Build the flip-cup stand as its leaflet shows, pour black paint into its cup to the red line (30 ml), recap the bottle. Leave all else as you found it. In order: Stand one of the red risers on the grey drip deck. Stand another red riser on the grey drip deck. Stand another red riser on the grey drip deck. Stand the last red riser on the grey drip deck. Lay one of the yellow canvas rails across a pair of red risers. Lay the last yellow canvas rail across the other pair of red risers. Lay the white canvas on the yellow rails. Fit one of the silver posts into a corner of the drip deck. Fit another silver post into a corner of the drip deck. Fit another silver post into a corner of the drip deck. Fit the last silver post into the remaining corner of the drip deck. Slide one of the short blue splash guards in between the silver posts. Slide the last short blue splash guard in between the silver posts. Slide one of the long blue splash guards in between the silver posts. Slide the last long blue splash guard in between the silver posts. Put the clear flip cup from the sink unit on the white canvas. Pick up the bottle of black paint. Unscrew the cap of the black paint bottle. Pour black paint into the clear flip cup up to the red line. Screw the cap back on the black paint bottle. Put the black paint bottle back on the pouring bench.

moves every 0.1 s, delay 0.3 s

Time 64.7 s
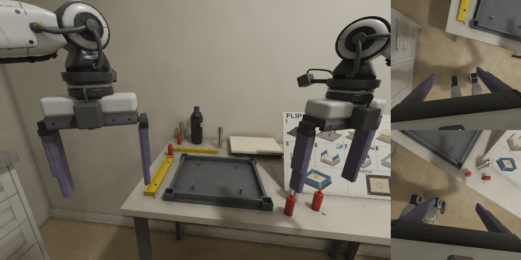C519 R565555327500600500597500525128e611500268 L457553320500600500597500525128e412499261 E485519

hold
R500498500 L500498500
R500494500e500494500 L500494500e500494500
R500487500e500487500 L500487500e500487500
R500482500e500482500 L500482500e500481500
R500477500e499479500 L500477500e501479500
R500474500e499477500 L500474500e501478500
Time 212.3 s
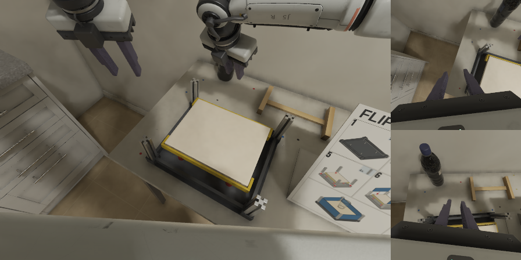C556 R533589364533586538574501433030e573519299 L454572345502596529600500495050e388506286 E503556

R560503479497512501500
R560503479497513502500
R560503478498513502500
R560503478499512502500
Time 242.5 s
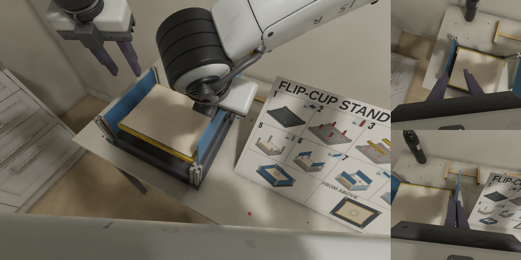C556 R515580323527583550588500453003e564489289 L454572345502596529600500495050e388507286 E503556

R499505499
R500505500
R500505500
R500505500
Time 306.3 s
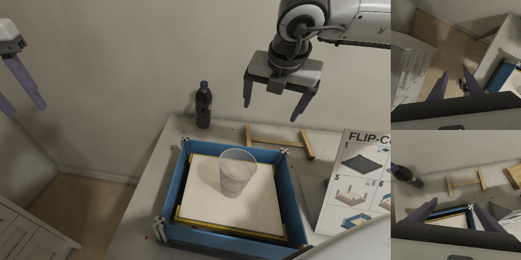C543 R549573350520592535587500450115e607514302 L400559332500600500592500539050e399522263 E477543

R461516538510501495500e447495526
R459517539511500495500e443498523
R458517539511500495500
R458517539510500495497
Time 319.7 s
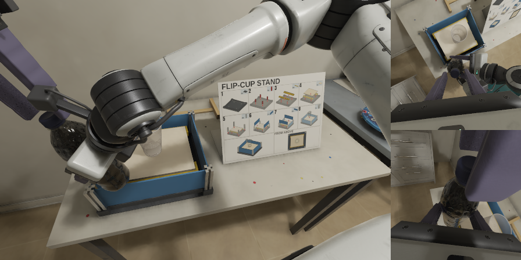C543 R440579310442577526524486596069e546508319 L441542305514598511598487487055e388502243 E477543

hold
L500499500500500500460
L500499500500500500460
L500500500500500500460
hold
L500500500500500500460
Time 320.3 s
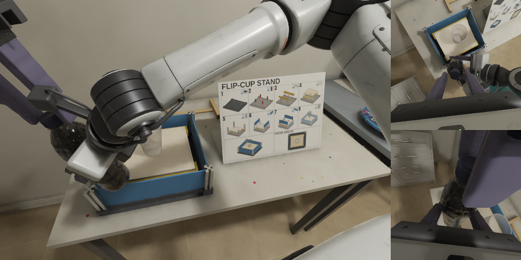C543 R440579310442577526524486596069e546508319 L441544305514598511598487487055e387504243 E477543

L500500499500500500470
hold
hold
hold
L501500500
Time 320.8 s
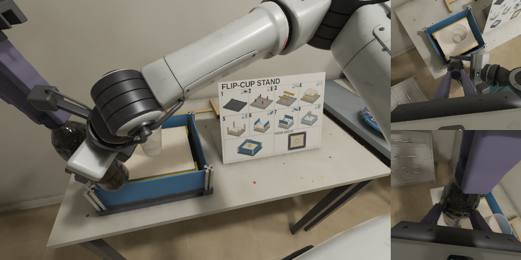C543 R440579310442577526524486596069e546508319 L441544305514598511598487487030e387504243 E477543

hold
hold
hold
L500500500497479497500e501493496
L500500500494458495500
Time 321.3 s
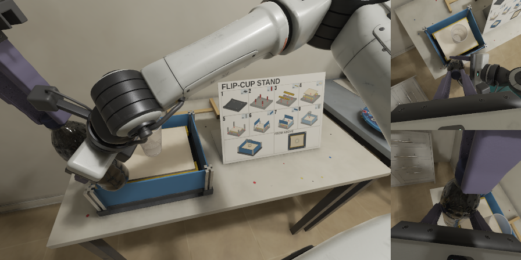C543 R440579310442577526525486596069e546508319 L441544305514598511598487487030e387504243 E477543

R500499501 L500499500492450494500
R500498500 L500499500493449493500
L501499500493449493500e502489493
L501499500493449493500
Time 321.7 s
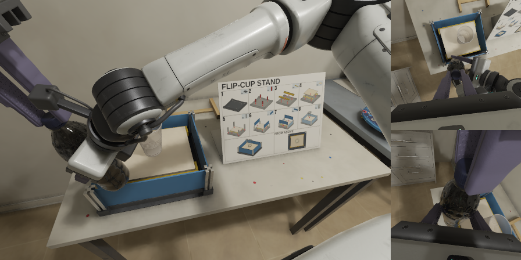C543 R440580310442578525523486596068e546508320 L441544305514598511597484518030e387501241 E477543

L502499501494450493500
L501500501494450493500e503491493
L501499501494450493500
L501499501495450494500
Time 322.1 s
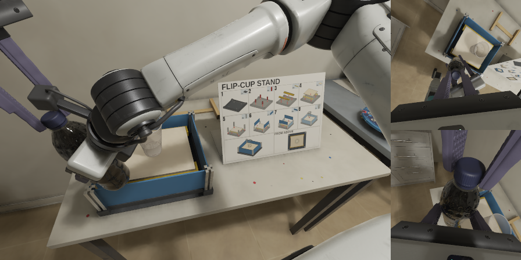C543 R440580310443578526525486596068e546508320 L441544305513599510555484582030e389497239 E477543

L501499502495450494500e503488492
L501500502495449494500
R500499498 L501499502495449494500
L500500502495450495500e506489491
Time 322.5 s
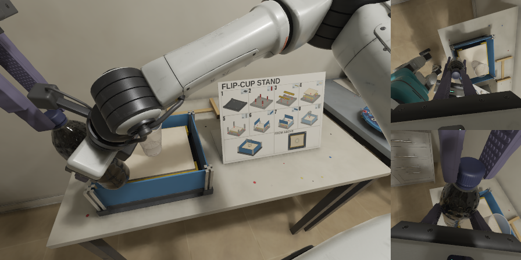C543 R440579310442577526525486596068e546507319 L441543304514599509482493598030e391492237 E477543

L500499502495450495500
L500499502495449495500
L499499502494449496500e509486492
L499500502494450496500
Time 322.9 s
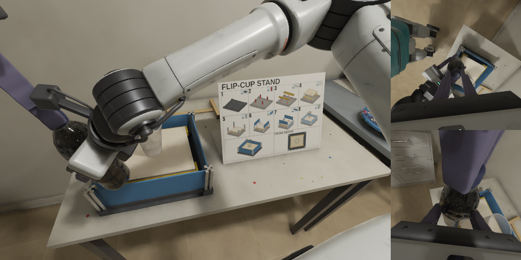C543 R440580310442577526525486596068e546508320 L441543304515598509419507559030e393488234 E477543

L500500502494450496500
L499500501494450496500e512486491
L499500501494450496500e509489493
L499499501494449496500e504495496
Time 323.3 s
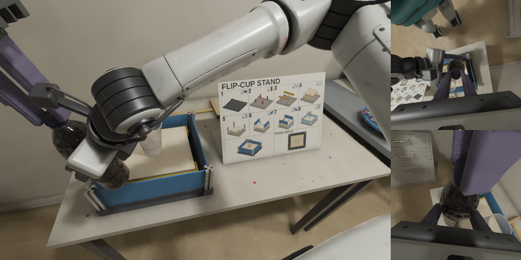C543 R440579310442578526525487596068e546508320 L441543305515598510402516485029e397482231 E477543

L499500501494449496500e501498498
L499500501494450495500e500499499
L499500501493450495500e501499499
L499500501493450495500e501500500
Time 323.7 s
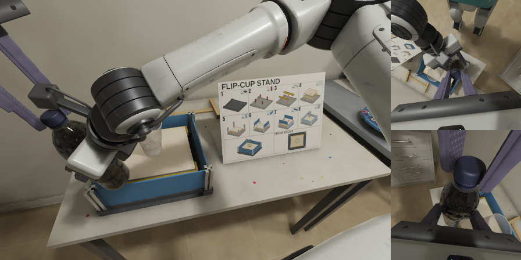C543 R439579310443578526525486596068e546508320 L441543305515598510442517421029e400479229 E477543

L499500501493450495500
L499500501493450495500
L499500501493450495500
L500500501494453496500
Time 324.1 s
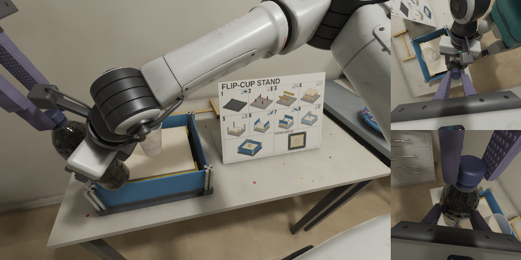C543 R440579310443578526525486596068e546508319 L441543305515598510514508401029e400478229 E477543

L500500501497471498500
L500500500499490499500
hold
hold
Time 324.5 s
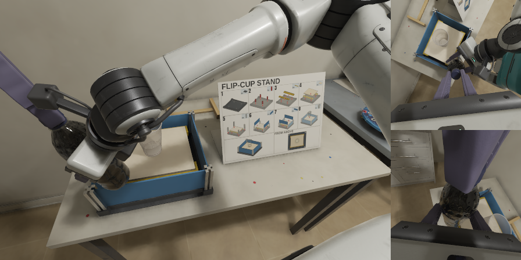C543 R440579310443578526525486596068e546508319 L441543305515598510577495437029e406474227 E477543

L500500501501500501512
hold
hold
hold
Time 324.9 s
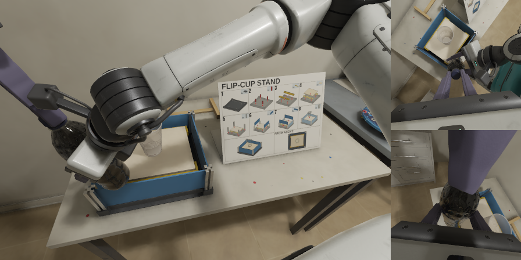C543 R440579310443578526525486596068e546508319 L441543305515598510583493444030e407473227 E477543

L500501499501504500500
L500500499503521502500
L500500499506538504500
L500500500507546505500
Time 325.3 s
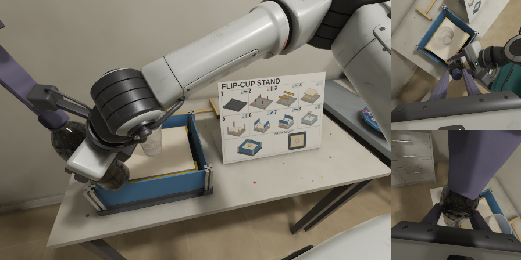C543 R440579310442577526524486596068e546508319 L441543305514598511583494444042e407473227 E477543

L500500500507548506500
L500500500507548506500
L500500500507548505500e490510505
L500500500507547505500
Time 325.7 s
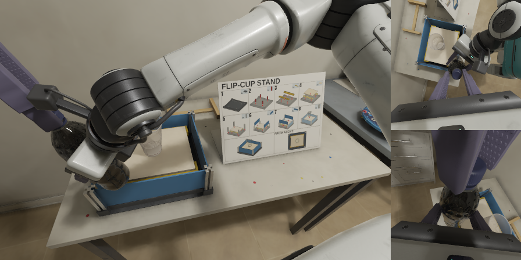C543 R440579310442577526524486596068e546508319 L441543305515598511547503412042e402477228 E477543

L500500500507547505500
L500500500507548505500
L500500500507548505500
L501500499507548506500
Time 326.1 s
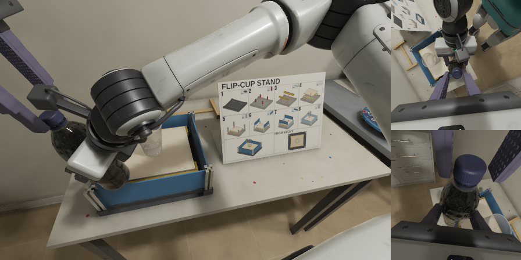C543 R440579310442577526524486596068e546508319 L441543305514598511476514404042e397482231 E477543

L501500499507547506500e494509504
L500500500507547505500
L500500500507544504500
L500500500504528503500
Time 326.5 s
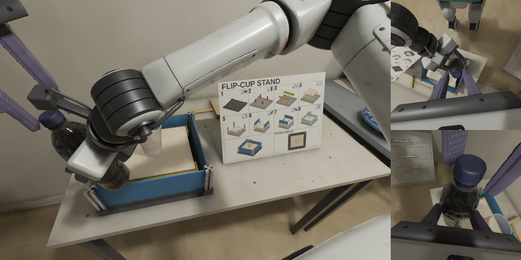C543 R440579310442577526524486596068e546508319 L441543305514598511417518447042e393488234 E477543

hold
L501499500500501500500
L500500500500500500460
hold
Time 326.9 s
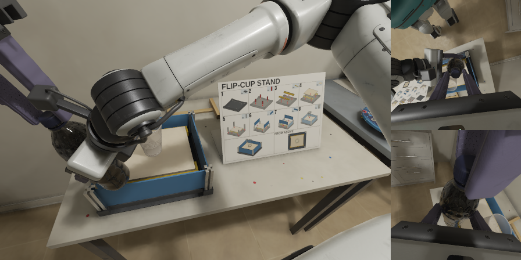C543 R440579310442577526524486596068e546508319 L441543305514598511401514504042e391492236 E477543

hold
hold
hold
hold
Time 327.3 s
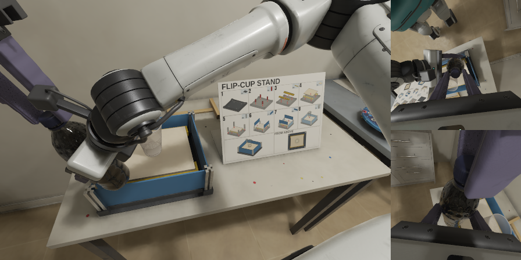C543 R440579310442577526524486596068e546508319 L441543305514598511401514506038e391492236 E477543

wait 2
L500499499497480498500
L500499499494461495500e506489493
L501499500494455495500
L501499500494454495500
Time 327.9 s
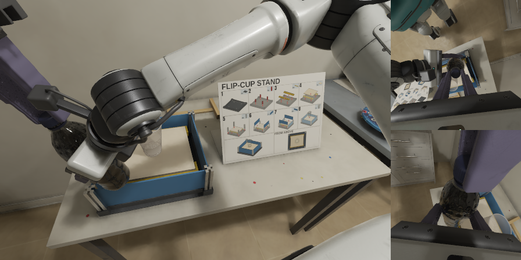C543 R440579310442577526524486596068e546508319 L441543305514598511401514501030e391492236 E477543

L501499500494454494500
L501500500494454494500
L501499501494454494500e508487493
L502499501494454494500
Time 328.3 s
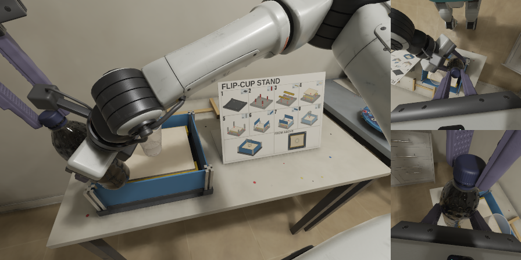C543 R440579310442577526524486596068e546507319 L440543305514599511424517437030e394487233 E477543

L502499501495454494500
L501499501495454495500
L501499501495454495500
L501499502496454494500
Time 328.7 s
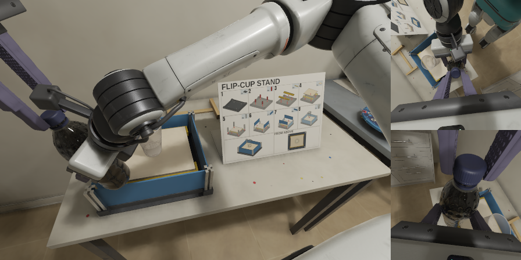C543 R440579310442577526525486596068e546508320 L440543305514599509484512402030e397482231 E477543

R500499498500500499500 L501499502496454495500e513487491
L501499502496457496500
L501499502498473497500
hold
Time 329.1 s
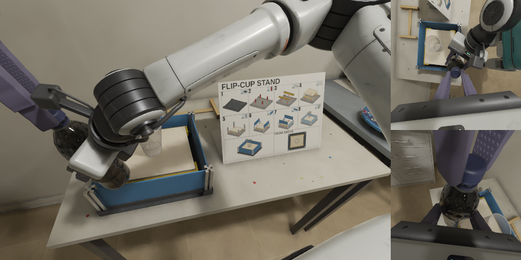C543 R440579310442577526525486596068e546508320 L441543304515598509552500414030e401477229 E477543

hold
L500500501500500500500
hold
L500500501501500500500
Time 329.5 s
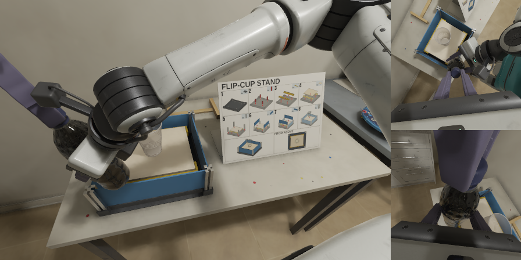C543 R440579310442578525525488596068e547508320 L441543305514598511577496436030e405474227 E477543

hold
hold
L500499502
L500497502
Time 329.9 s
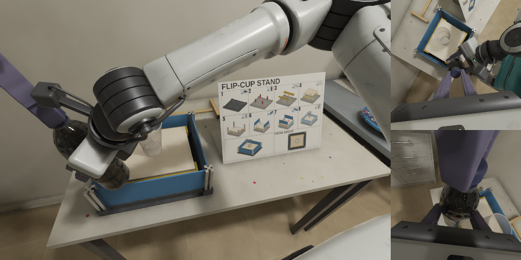C543 R440579310442578525525488596068e546508320 L441543304514598510577496437030e405474227 E477543

L500495501
L500494500
L500493500
L500494500
hold
